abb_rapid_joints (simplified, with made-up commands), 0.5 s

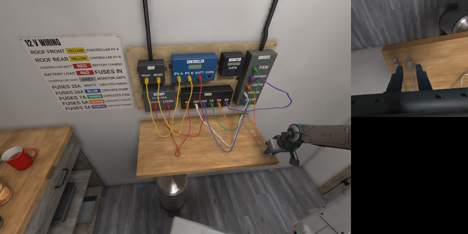R joints 56 44 44 111 137 -27 -3, 560 -166 914, 27 8 -96, -27 96 0, 25. Torso joints 560. Base. Head 15 43. Camera 4 171 1577, 71 18 -68, 25 -97 0
MoveAbsJ [55.9,44.1,43.7,110.9,136.9,-27.0,-2.8], v10, fine, tool0;
g_MoveTo 25.5;
Set_torso [560.0];
Set_base [0.0,0.0,0.0];
Set_head [14.5,43.0];

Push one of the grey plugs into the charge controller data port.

MoveAbsJ [50.7,48.7,39.7,106.8,135.3,-27.1,-2.6], v80, fine, tool0;
Set_torso [561.0];
